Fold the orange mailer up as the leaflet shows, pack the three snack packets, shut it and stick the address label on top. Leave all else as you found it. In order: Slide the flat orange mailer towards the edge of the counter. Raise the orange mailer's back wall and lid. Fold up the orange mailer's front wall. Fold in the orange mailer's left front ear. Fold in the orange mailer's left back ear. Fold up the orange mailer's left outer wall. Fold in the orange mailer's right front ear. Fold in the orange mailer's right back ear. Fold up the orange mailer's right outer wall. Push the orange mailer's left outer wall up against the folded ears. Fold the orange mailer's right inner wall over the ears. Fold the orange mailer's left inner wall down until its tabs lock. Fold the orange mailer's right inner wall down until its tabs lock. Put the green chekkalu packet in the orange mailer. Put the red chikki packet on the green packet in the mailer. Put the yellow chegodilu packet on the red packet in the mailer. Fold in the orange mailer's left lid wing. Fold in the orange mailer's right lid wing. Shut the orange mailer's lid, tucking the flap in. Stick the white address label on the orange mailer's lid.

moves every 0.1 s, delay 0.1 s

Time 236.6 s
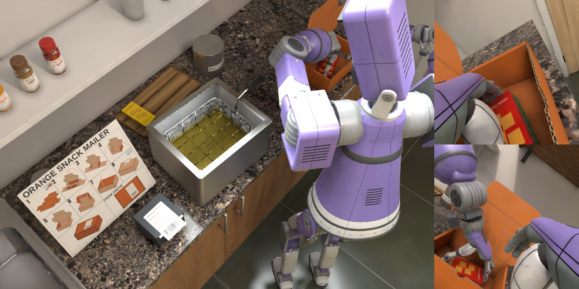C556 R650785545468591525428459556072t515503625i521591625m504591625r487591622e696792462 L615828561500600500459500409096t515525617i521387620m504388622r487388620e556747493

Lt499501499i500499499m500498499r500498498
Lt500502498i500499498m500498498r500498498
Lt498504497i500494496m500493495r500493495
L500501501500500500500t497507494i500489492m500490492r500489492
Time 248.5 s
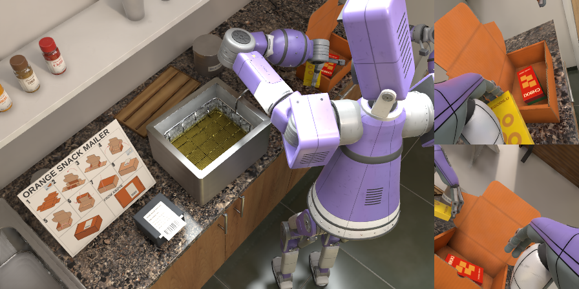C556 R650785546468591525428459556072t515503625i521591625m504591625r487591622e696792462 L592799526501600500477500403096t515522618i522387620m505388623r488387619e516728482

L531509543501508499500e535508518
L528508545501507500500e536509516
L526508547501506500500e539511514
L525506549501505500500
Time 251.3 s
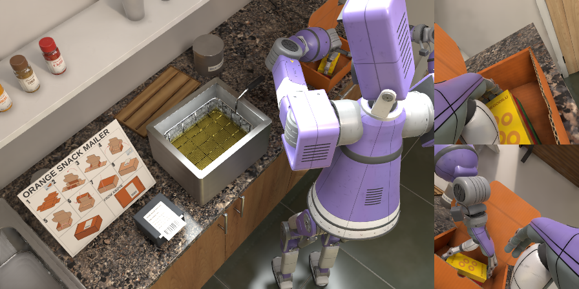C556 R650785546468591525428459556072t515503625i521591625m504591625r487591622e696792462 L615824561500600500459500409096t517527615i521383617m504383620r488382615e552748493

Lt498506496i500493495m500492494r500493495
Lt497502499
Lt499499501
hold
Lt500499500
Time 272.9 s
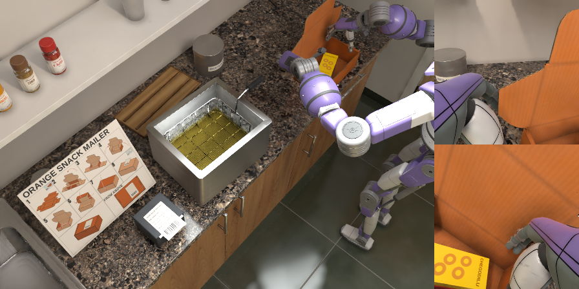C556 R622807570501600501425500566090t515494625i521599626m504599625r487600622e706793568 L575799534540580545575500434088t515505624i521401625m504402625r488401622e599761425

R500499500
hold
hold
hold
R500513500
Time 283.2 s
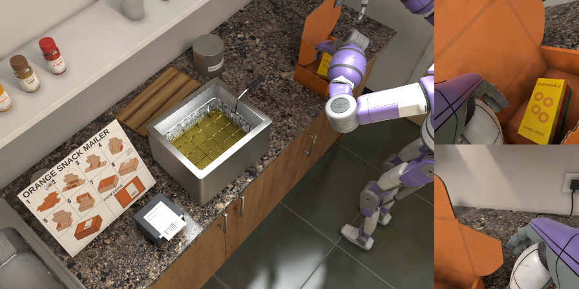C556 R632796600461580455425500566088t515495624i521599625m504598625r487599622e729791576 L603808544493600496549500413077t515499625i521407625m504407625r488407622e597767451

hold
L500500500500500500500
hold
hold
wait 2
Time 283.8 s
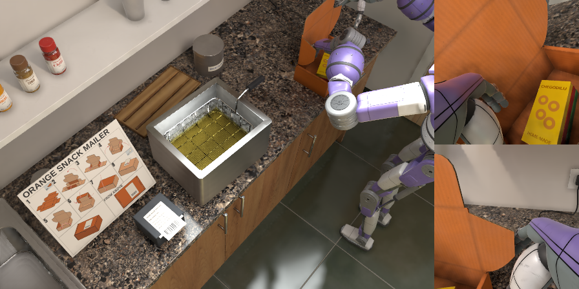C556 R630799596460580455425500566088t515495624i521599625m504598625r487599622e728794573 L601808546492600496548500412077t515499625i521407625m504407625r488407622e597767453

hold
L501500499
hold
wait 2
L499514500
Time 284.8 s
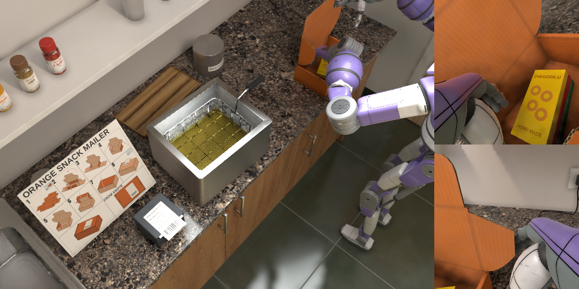C556 R630799596460580455425500566088t515495624i521599625m504598625r487599622e728794573 L601819545492600496548501412077t515499625i521407625m504407625r488407622e599771452

L500526500
L500522499
L500518500
L500513500
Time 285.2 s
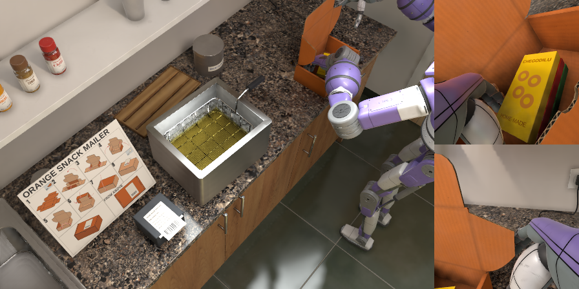C556 R630799596460580455425500566088t515495624i521599625m504598625r487599622e728794573 L601830545491600497548501412077t515499625i521407625m504407625r488407622e602776451

L500511500
L500511499e500501500
L500514498
L500515497i501499500
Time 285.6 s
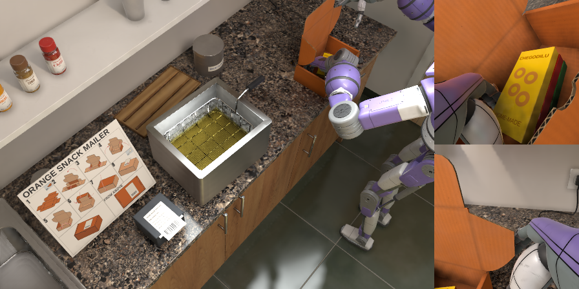C556 R630799596460580455425500566088t515495624i521599625m504598625r487599622e728794573 L601831546492600497548502412078t514501624i520408625m504407625r488407622e602776452

Lt501497500
R498500501
Lt502496501i502498501
R499499501
R504499498 Lt503495501
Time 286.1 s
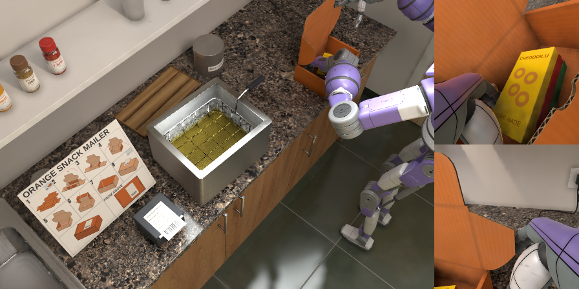C556 R630799596460580455425500566088t515495624i521599625m504598625r487599622e728794573 L601831546492600497548502412079t514501624i520408625m504407625r488407622e602776452

R508500495 L500515497
R510500492 Li503497499
R510500492 Lt503494501
R509500491
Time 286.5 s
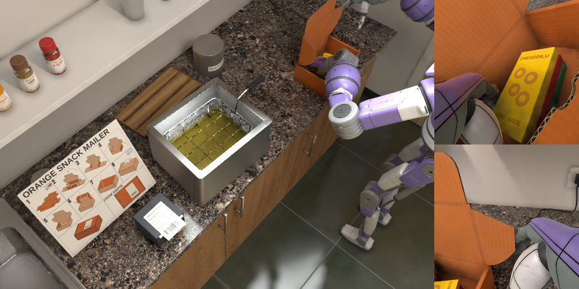C556 R634799593460580455425500566088t515495624i521599625m504598625r487599622e733796571 L601831546492600497548502412078t514501624i521408625m504407625r488407622e602776452

R508500490i500499501 Lt503494501
R507500489 Lt503493501
R505501489i500497501
R504502488i501496501 Li503497500
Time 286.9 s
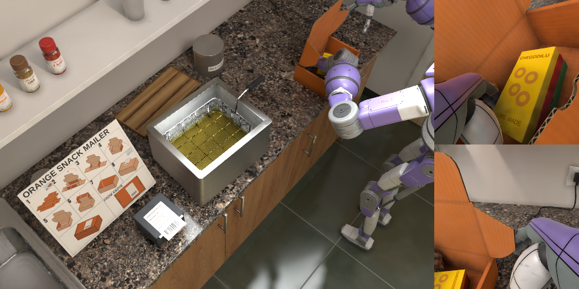C556 R638800589460580455425500567089t515495624i520601625m504598625r487599622e737797569 L601831546492600497548501412078t514501624i521408625m504407625r488407622e601776452

R503503487i501495501 Lt504492501
R501502491 Lt504492502i503497501
Ri501495501
Ri502495501 Lt504492501
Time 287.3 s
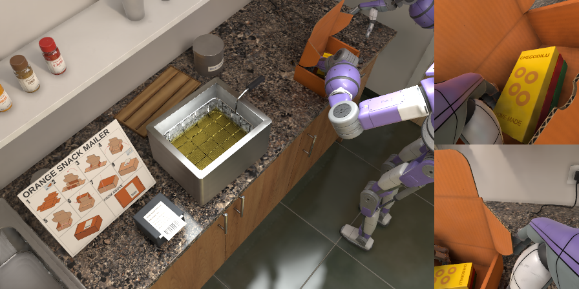C556 R640800585460580456426500567089t515495624i520600625m504598625r487599622e739799568 L601831546492600497548501412078t515501624i521407625m504407625r488407622e601776452

Lt502495501i501498500
Lt501490501i500503500m500503500
Lt501483501i500508500m500505500
R498500499 Lt501477500i500511500m500506500
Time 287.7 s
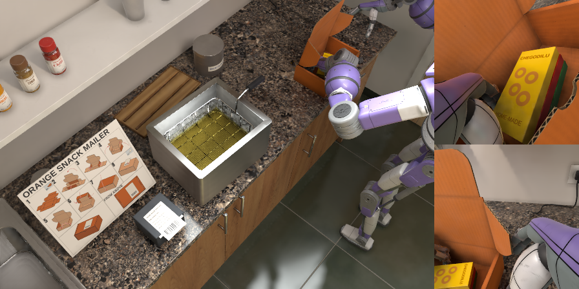C556 R640800585460580455425500567088t515495624i521598625m504598625r487599622e739799568 L601831546492600497548502412078t514501625i521408626m504408625r488407622e601776452

R497501492 Lt502479500i500510500
R495502484 Lt502483500i501508500m500500501
R493502481500500501500 Lt502487500i501506500m500498500
R490502481501501501500 Lt502490501i501504501m500497500
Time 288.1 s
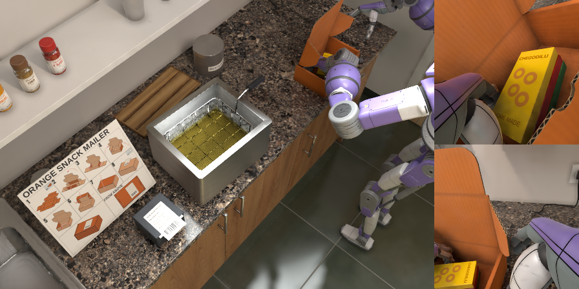C556 R639801581460580455425500567087t515495624i521597626m504598625r487599622e739799566 L601831546492600497548501412075t513500624i520408625m504413625r488407622e601776452

R488501482502502502500i501499500 Lt502492501i501503501m500496500
R486501483503502503500i501500500 Lt502494501i501502501
R484501485504503504500i501500500 Lt502494501i501501500m500498500
R482501486504504505500i501500500 Lt502495501i501500500
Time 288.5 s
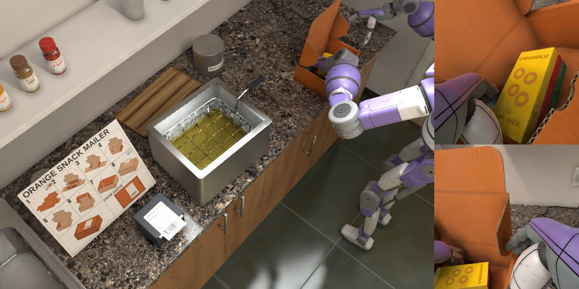C556 R635801574456580459427496569087t515495624i521597626m504598625r487599622e737803562 L601831546492600497548502412077t513501624i520409625m504410625r488407622e602776452

R482502488504505505500i501500500 Lt502495501m500499500
R481502490505505505500 Lm500499500
R480503494505505505500i501501500 Lt502496500i501499500
R479504496504505505500
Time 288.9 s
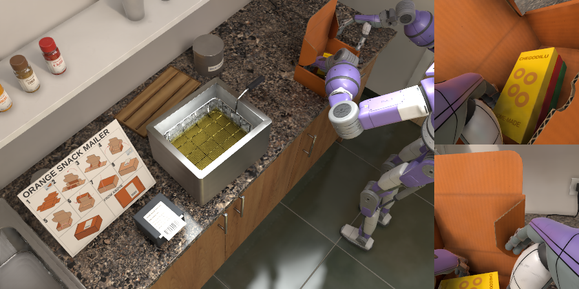C556 R628801569448579468433486573087t515495624i521597626m504598625r487599622e733807555 L601831546492600497548502412078t513501624i520409625m504408625r488407622e602776452

R478504499504504505500i501502500
R478503503503503504500 Lt502497501
R479502507
R481501509i500502499
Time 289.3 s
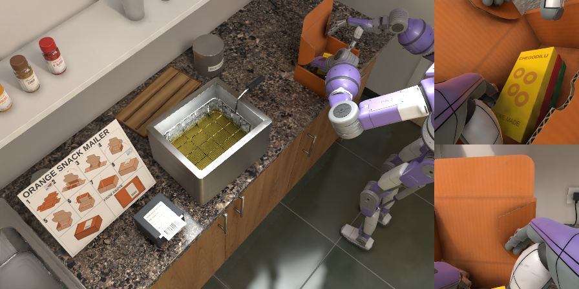C556 R619802568441577475439477576087t515495624i521597626m504598625r487599622e727809549 L601831546492600497548501412078t513501624i520408625m504408625r488407622e602776452

R487500506
hold
Rm500502501
R501501500i500501500
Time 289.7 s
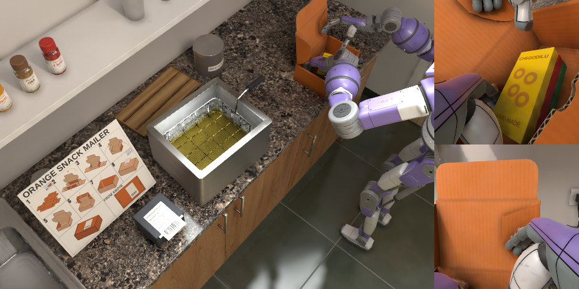C556 R614802571440576476440477576087t515495624i521598625m504597625r487599622e723808550 L601831546492600497548502412078t513501624i520409625m504408625r488407622e602776452

R512501496500499499500m500502500
R524500493499498498500
R530498497496496495500
R531497503493493493500
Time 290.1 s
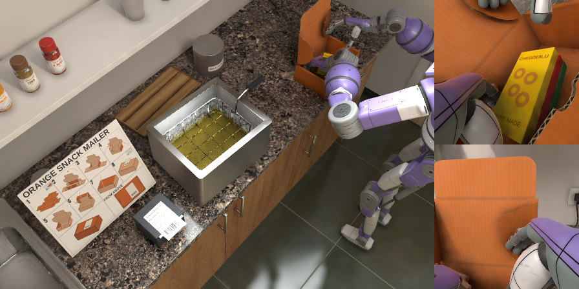C556 R620802569441577475438478576088t515495624i521598625m504599625r487599622e727809550 L601831546492600497548502412078t513501624i520409625m504408625r488407622e602776452

R530496511492491491500m500499500
R527496517492491491500
R525495522493492492500
R522496523495494494500
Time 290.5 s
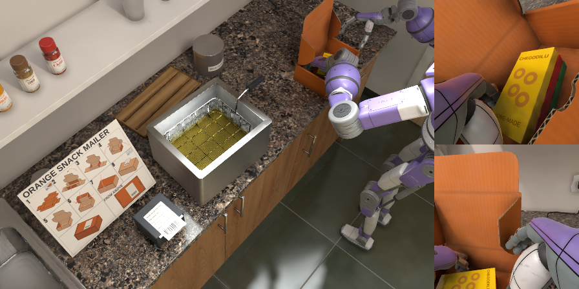C556 R633800572454580461429493570088t515495624i521599625m504599625r487599622e736804560 L601831546492600497548502412078t513501624i520409625m504408625r488407622e602776452

R513499516i500499500
R504500507499499499500
hold
hold
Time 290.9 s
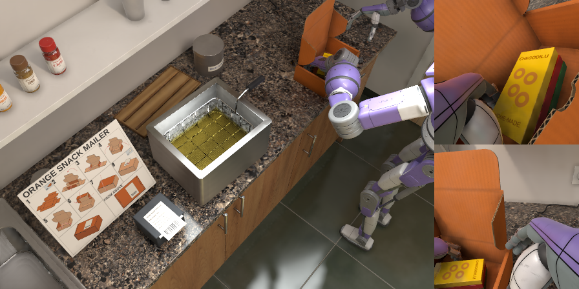C556 R640799578460580455425500566088t515495624i521598625m504598625r487599622e740800566 L601831546492600497548502412078t513501624i520409625m504408625r488407622e602776452

hold
hold
R498501501
R497502502
hold
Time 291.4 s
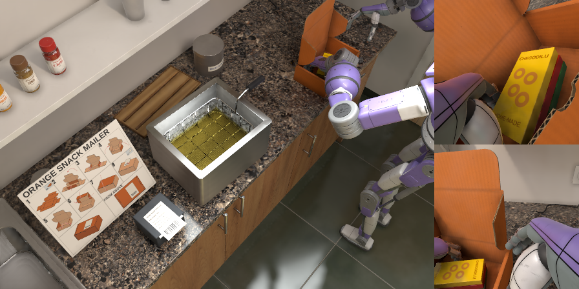C556 R640799578460580455425500566088t515495624i521598625m504598625r487599622e740800566 L601831546492600497548502412078t513501624i520409625m504408625r488407622e602776452

hold
hold
R500483509505500496500t500495499i500503500m500505500r500506500 L500502497
R499465518509500491500t500493499i500505500m500508500r500507500 L500488497
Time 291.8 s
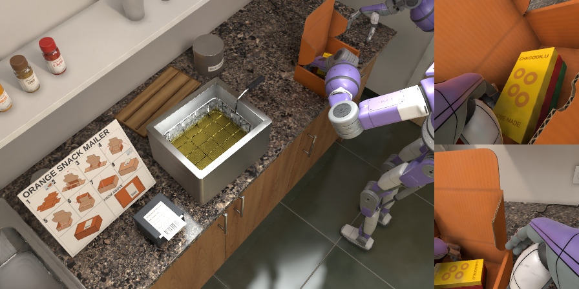C556 R640799578461581455425500566088t515495624i521598625m504599625r487599622e739800566 L601831546492600497548501412078t513501624i520408625m504408625r488407622e602776452

R496460521511501490500i500505500r500507500 L500469498
R492465520513501490500t500497499i500504499 L502455498501500500500t500502500i501499500m500498500r500499500
R486474516513501491500 L506456493501499498500
R479481514513501492500 L511463487501498496500e493483491
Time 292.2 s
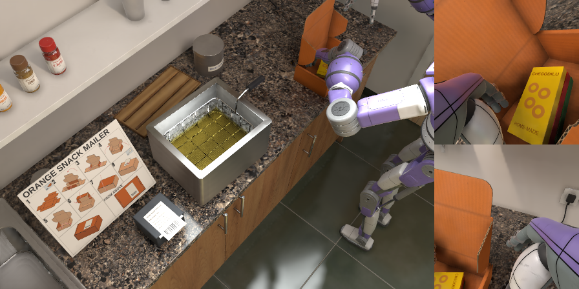C556 R638783588472592472425498567096t515488623i521603625m504606625r487607622e729789579 L602817545492600498548502412077t515499625i521407625m504407625r488406622e599772451

R474483513514501492500 L519474476503496493500e495488479
R474483512515501492500 L524486466505493490500t500502500i500497500m500498500r500498500
R475485511514500492500 L516496466506491488500
R475484511514500493500 L504497471507490488500r500498500
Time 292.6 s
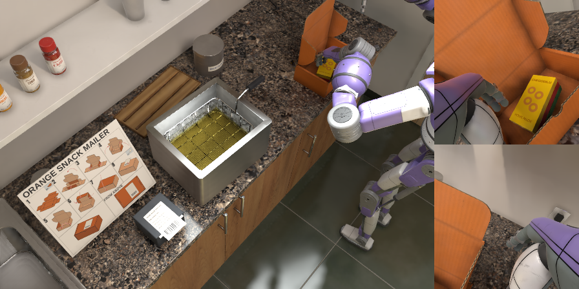C556 R627776594484598492426494567096t515488623i521603625m504606625r487607622e714778584 L610807534503600504555502417081t515501625i521405625m504405625r488405622e597768442

R473488503512501494500 L493500476508489488500
R472493491508501496500 L486501480509489489500
R470496478504500498500 L483501481509489489500
R469499468 L482500484508489489500t500503500i500497500m500497500r500497500
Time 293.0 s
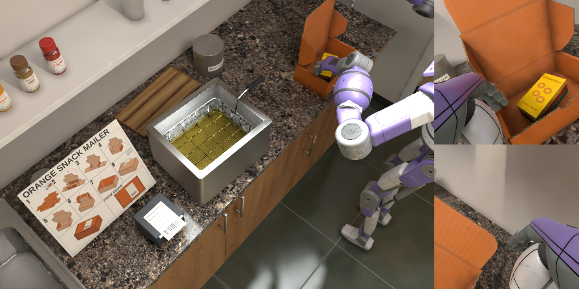C556 R616770594492599507426489566096t515488623i521603625m504606625r487607622e700770584 L607806525517597518568502427083t515502625i521404625m504404625r488404622e600765425

R468501465 L475500499507491491500
R468502464e472490484 L469501516505494494500
R468502464e476480491 L470505527503496495500
R470501468e479475495 L475508529502497496500
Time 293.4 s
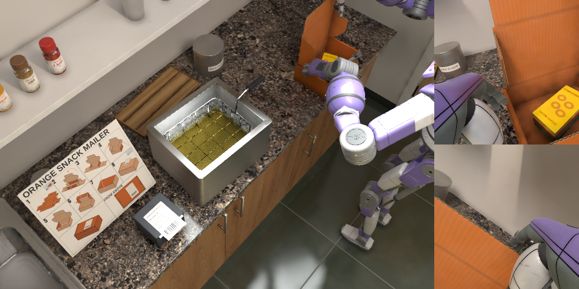C556 R602770578492599507426489566096t515488623i521603625m504606625r487607622e687767577 L596806527526592529576499435089t515505625i521401625m504402625r488401622e601763420

R482502480e487484497 L487507518
L496503506
hold
hold
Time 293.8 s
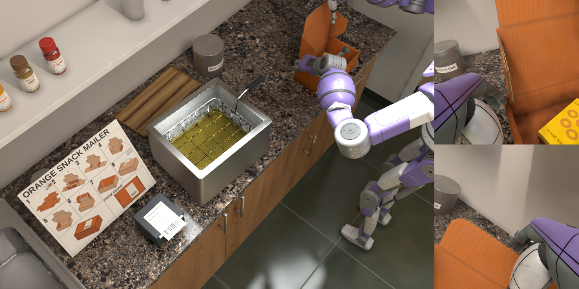C556 R596770571492599507426489566096t515488623i521604625m504606625r487607622e681759576 L591808533528591531577498436089t515505625i521401625m504401625r488401622e600766427

hold
R499501500
hold
hold
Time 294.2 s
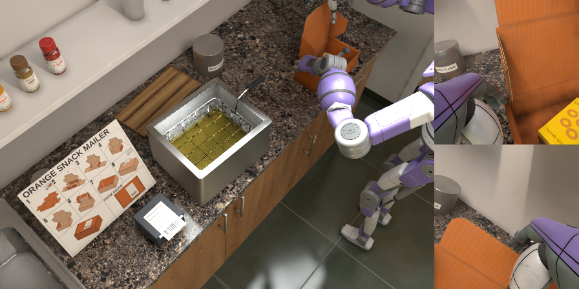C556 R596771571492599507425489566096t515488623i521604625m504606625r487607622e681760576 L591808533528591531577498437089t515505625i521401625m504401625r488401622e600766427

L499501500
hold
hold
hold
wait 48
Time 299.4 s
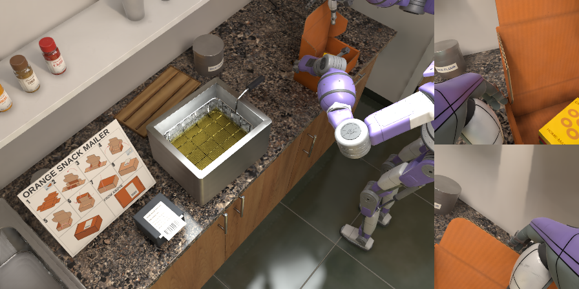C556 R596771571492599507425489566096t515488623i521604625m504606625r487607622e681760576 L591808533528591531577498437089t515505625i521401625m504401625r488401622e600766427

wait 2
L502508503
L504515505
L504517504
L502512502
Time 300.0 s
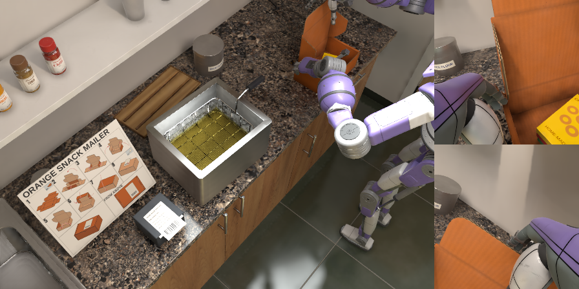C556 R596771571492599507425489566096t515488623i521604625m504606625r487607622e681760576 L592812535528591531577498437089t515505624i521401625m504401625r488401622e600768428

L501511500
L502511500t500498500
Li499499500
Lt499497500i498499500
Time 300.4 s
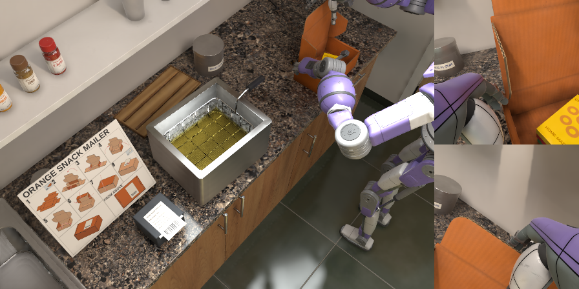C556 R596771571492599507425489566096t515488623i521604625m504606625r487607622e682760576 L592812535528591532577499436090t516507624i522402625m504401625r488401622e601769428

hold
hold
Lt499496501i498499500
hold
Li498499500
Lt499495501
hold
hold
Lt499495501
hold
Lt499494501i498499499
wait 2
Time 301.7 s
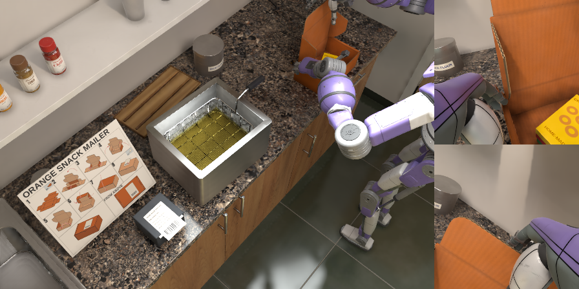C556 R596771571492599507425489566096t515488623i521604625m504606625r487607622e681760576 L592812535528591532577499436089t515506624i521402626m504401625r488401622e601769428

hold
Li498499500
hold
Lt499493501
Lt499493502
Li498500500
hold
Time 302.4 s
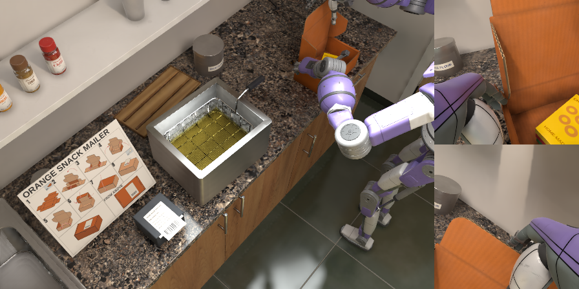C556 R596771571492599507425489566096t515488623i521604625m504606625r487607622e681760576 L592812535528591532577499436089t515505625i521401625m504401625r488401622e601769428

hold
R501506500e502499503 Lt499493501
R502513498e506499505 Lt499496501
R503517497500501499500e506502504 Lt500495501i500503501m500502500
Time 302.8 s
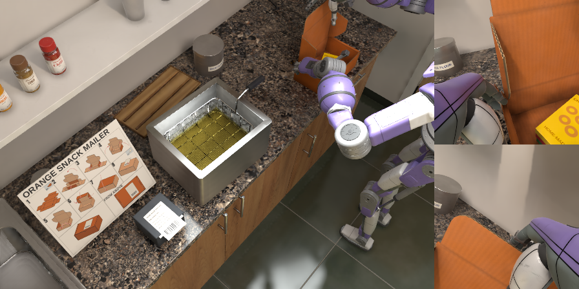C556 R597772571492599507426489566096t515488623i521604625m504606625r487607622e682760576 L592812535528591532577499436089t515505625i521401625m504401625r488401622e601769428

R504516495e505506502 Lt500491501i500506501m500503500
R508514492502501502500 Lt500485502i500509501m500504500
R512509489504500505500 Lt500485502i499508501
R514508488506500507500 L502511501499500500500t500488502i499506501m500501500
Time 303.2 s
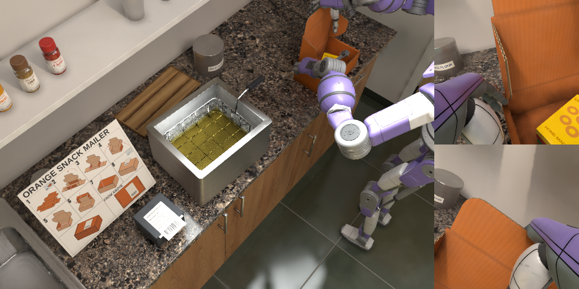C556 R600778568490599510427486567096t515488623i521604625m504606625r487607622e685762578 L592812535528591532577499436087t516506625i522402625m504405625r488401622e601769428

R512508490507500507500i500502499 Lt499491501i499504501m500499500
R509509492508500508500i500503499 Lt499493501i499503501m500498500
R506510495508500509500 Lt499495501i499502501
R503511497508500509500 Lt499496501i499502500m500498500
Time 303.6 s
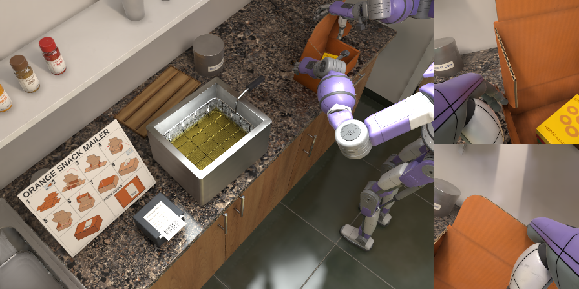C556 R604780564477595520429470564096t515488623i521604625m504606625r487607622e690768579 L592812535528591532577499436088t516506624i522402626m504404625r488401622e601769428

R501513499509500509500i500502499e511516498 Li499501500
R499514502509500509500r501499500 Li499502500
R496515504509500508500 Lt499495501
R494517506509500508500 Lt499494501
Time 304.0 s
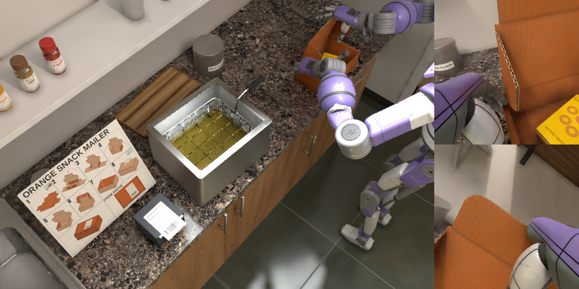C556 R604781563461585534437448558096t515488623i521604625m504606625r488607622e696774579 L592812535528591532577499436089t516506625i522402625m504403625r488401622e601769428

R493518507509500508500 Lm500501500
R492517509509500508500i500504498
R491512508510500509500
R492510508510500510500i500505498 Lt499495500m500499500
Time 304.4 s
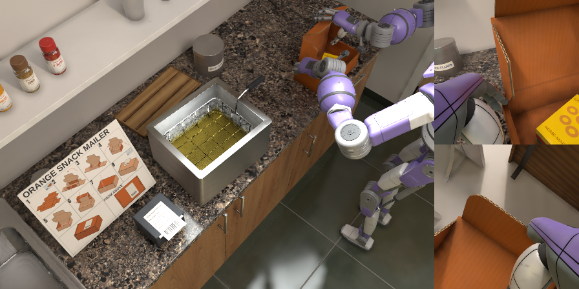C556 R602785565452576543444435551096t515488623i521604625m504606625r488606622e698777579 L592812535528591532577499436088t516506624i522402625m504403625r488401622e601769428

R492511508510500510500 Lt499496500i499501500
R491510509510501510500e503505497
R491511509509500510500e501504497 Lt499496501
R490510509510500510500
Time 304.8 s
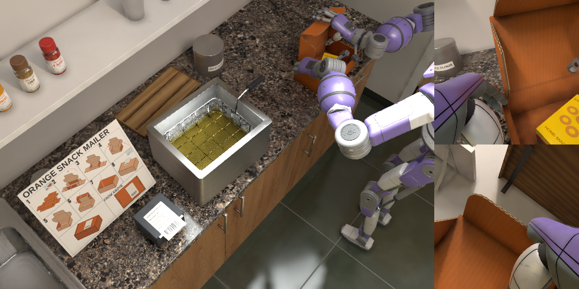C556 R599787568441560553455420541096t515488623i521606624m504606625r488606622e700780577 L592812535527591532577499436089t516507624i522402625m504402625r488401622e601769428

R491510509509500509500 L502511500t499496501i499500500
R493508507507500507500
hold
Lt499497500
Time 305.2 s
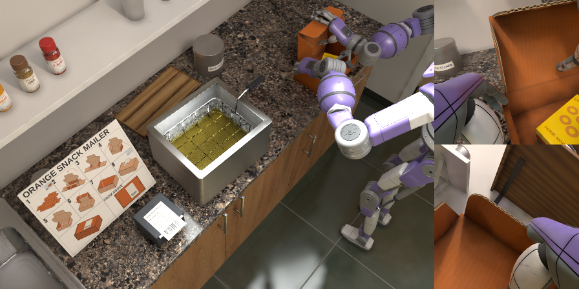C556 R596789571434547559465412531096t515488623i521606624m504606625r488606622e701782576 L592812535528591532577499436089t516507624i522402625m504402625r488401622e601769428

hold
Lm500499500
Ri500502499
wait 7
Ri500503498
hold
Ri500504498
hold
Ri501505498
hold
hold
Ri500504498
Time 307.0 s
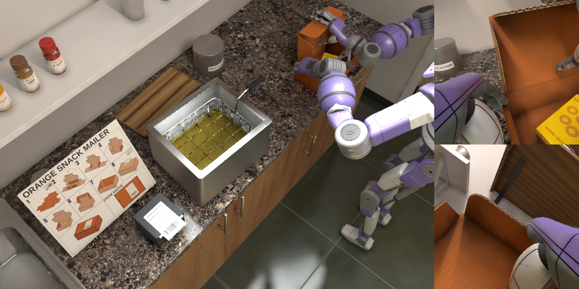C556 R596789571434547559465412531096t515488623i521607624m504606625r488606622e701783575 L592812535527591532577499436090t516507623i522402625m504402625r488401622e601769428

Ri500503498
hold
hold
hold
hold
hold
Ri500504498
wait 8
Ri500505497
hold
hold
hold
Ri501504498
hold
hold
Ri500503498
R500501501498500497500
R505500499493500492500
R510498497489501488500
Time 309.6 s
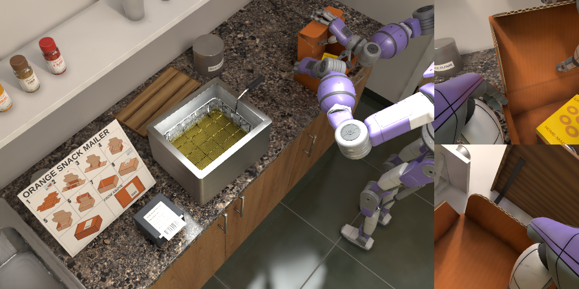C556 R597789570436550558462414533096t515488623i521608623m504606625r488606622e701782576 L592812535528591532577499436090t516507623i522402625m504402625r488401622e601769428

R512497495488501486500e502493507
R512495494488500486500i500503498e500491507
R512493494488500487500e498491506
R512489492488500487500
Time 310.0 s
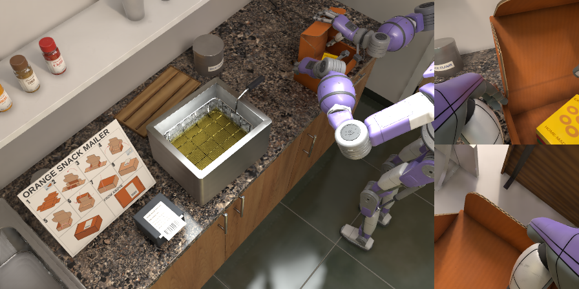C556 R602788567446569549449427546096t515488623i522609623m504606625r488606622e701780578 L592812535528591532577499436090t516507623i522402625m504402625r488401622e601769428

R512485490488500487500i499502498
R513482488488500487500
R514485488488500487500i500501500
R515488487488500487500i500499500
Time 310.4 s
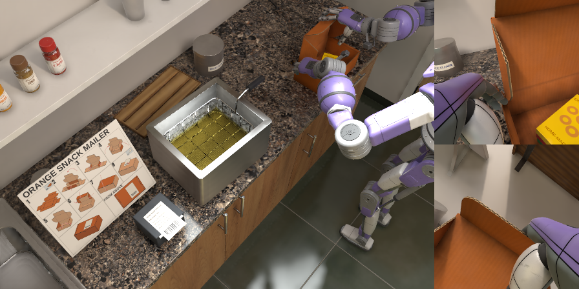C556 R608783562461585535437448557096t515488623i521607624m504606625r488606622e698776579 L592812535527591532577499436090t516507623i522402625m504402625r488401622e601769428

R516492485489500487500e487492497
R517495484489500487500
R517498485490500488500
R516501484490500489500m500498500e492492500
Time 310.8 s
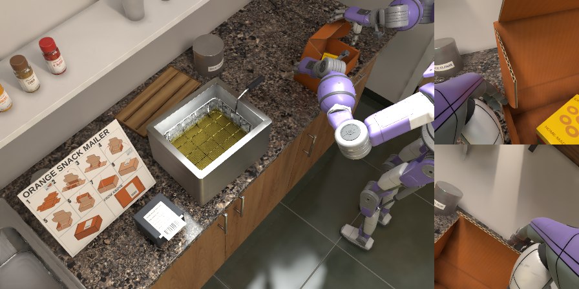C556 R616779555478596520429471564096t515488623i521606623m504608625r488606622e693773578 L592812535527591532577499436090t516507623i522402625m504402625r488401622e601769428

R516505484490500489500e495478510
R515509487491500489500i501499501e498475513
R512511491490500488500m501496501e499485507
R507513495488500487500e499493503
